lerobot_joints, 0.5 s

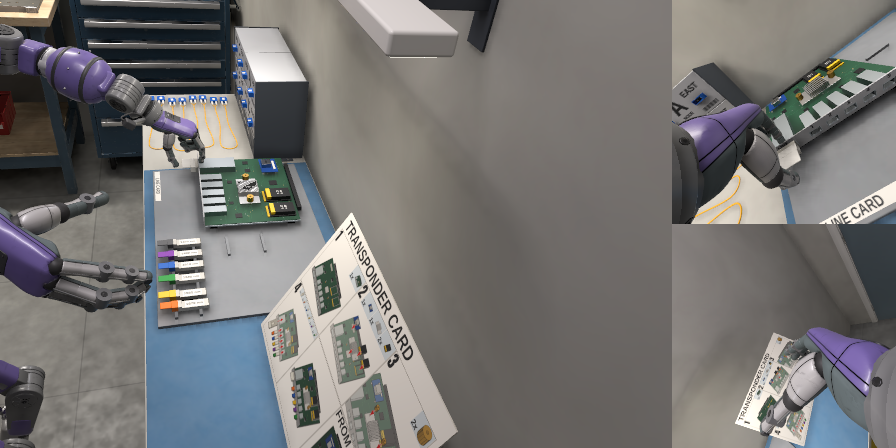R joints 38 75 41 139 -115 95 -42, 421 -356 414, 86 43 -27, 35 -89 -30, 96, tips 15 -12 123, 21 106 124, 4 106 125, -13 107 122. L joints 87 82 -76 109 52 -39 42, 521 376 55, 15 0 -99, -99 3 -15, 31, tips 15 -15 125, 15 -78 126, 7 -44 74, -10 -40 66. Torso joints 440. Base. Camera 487 -845 815, 28 74 -61, 96 -27 11
{"right_j1.pos": 38.4, "right_j2.pos": 74.7, "right_j3.pos": 40.7, "right_j4.pos": 138.9, "right_j5.pos": -114.6, "right_j6.pos": 95.2, "right_j7.pos": -42.4, "right_grip.pos": 100, "right_thumb_x.pos": 15.0, "right_thumb_y.pos": -12.0, "right_thumb_z.pos": 123.1, "right_index_x.pos": 21.1, "right_index_y.pos": 105.7, "right_index_z.pos": 124.2, "right_middle_x.pos": 3.9, "right_middle_y.pos": 106.3, "right_middle_z.pos": 125.3, "right_ring_x.pos": -12.5, "right_ring_y.pos": 106.7, "right_ring_z.pos": 121.6, "left_j1.pos": 87.1, "left_j2.pos": 82.2, "left_j3.pos": -76.5, "left_j4.pos": 109.3, "left_j5.pos": 52.1, "left_j6.pos": -39.4, "left_j7.pos": 42.4, "left_grip.pos": 32, "left_thumb_x.pos": 14.7, "left_thumb_y.pos": -14.9, "left_thumb_z.pos": 124.8, "left_index_x.pos": 15.1, "left_index_y.pos": -77.9, "left_index_z.pos": 125.7, "left_middle_x.pos": 6.5, "left_middle_y.pos": -44.0, "left_middle_z.pos": 74.4, "left_ring_x.pos": -10.2, "left_ring_y.pos": -40.1, "left_ring_z.pos": 66.5, "t1.pos": 439.6, "forward.pos": 0.0, "left.pos": 0.0, "turn_left.pos": 0.0}

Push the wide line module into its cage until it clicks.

{"right_j1.pos": 38.4, "right_j2.pos": 74.8, "right_j3.pos": 40.6, "right_j4.pos": 138.9, "right_j5.pos": -114.7, "right_j6.pos": 95.1, "right_j7.pos": -42.3, "right_grip.pos": 100, "right_thumb_x.pos": 14.9, "right_thumb_y.pos": -12.0, "right_thumb_z.pos": 123.1, "right_index_x.pos": 21.1, "right_index_y.pos": 105.6, "right_index_z.pos": 124.3, "right_middle_x.pos": 3.9, "right_middle_y.pos": 106.3, "right_middle_z.pos": 125.3, "right_ring_x.pos": -12.6, "right_ring_y.pos": 106.7, "right_ring_z.pos": 121.6, "left_j1.pos": 86.9, "left_j2.pos": 81.4, "left_j3.pos": -76.4, "left_j4.pos": 108.3, "left_j5.pos": 52.0, "left_j6.pos": -39.2, "left_j7.pos": 42.2, "left_grip.pos": 31, "left_thumb_x.pos": 14.9, "left_thumb_y.pos": -16.1, "left_thumb_z.pos": 124.7, "left_index_x.pos": 15.0, "left_index_y.pos": -77.0, "left_index_z.pos": 125.6, "left_middle_x.pos": 6.6, "left_middle_y.pos": -44.0, "left_middle_z.pos": 74.5, "left_ring_x.pos": -10.2, "left_ring_y.pos": -40.1, "left_ring_z.pos": 65.9, "t1.pos": 439.5, "forward.pos": 0.1, "left.pos": 0.0, "turn_left.pos": 0.0}
